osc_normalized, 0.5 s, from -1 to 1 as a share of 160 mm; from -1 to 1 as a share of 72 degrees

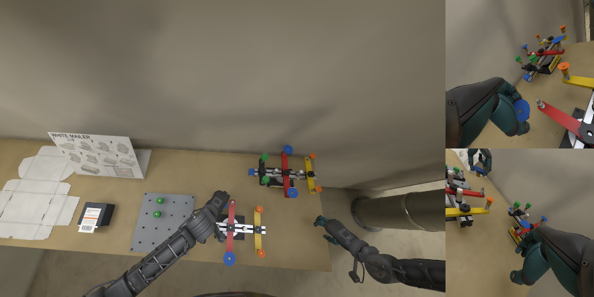R 156 -427 1053, 1 0 -100, 93 38 1, 38, tips 15 20 124, 24 73 126, 6 74 125, -10 40 66. L 288 -2 1056, 3 0 -100, -82 57 -3, 31, tips 16 -21 124, 24 -70 125, 7 -63 125, -10 -42 59. Base. Camera 219 -3 1836, 40 -2 -92, -5 -100 0

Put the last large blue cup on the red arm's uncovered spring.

[0.000, 0.000, 0.000, 0.000, 0.000, 0.000, 0.21, 0.000, 0.000, 0.000, 0.000, 0.000, 0.000, 0.000, 0.000, 0.000, 0.000, 0.000, 0.000, 0.034, -0.291, -0.078, 0.001, -0.003, -0.045, 0.67, 0.000, 0.000, 0.000, 0.000, 0.000, 0.000, 0.000, 0.000, 0.000, 0.000, 0.000, 0.000, 0.000, 0.000, 0.000]
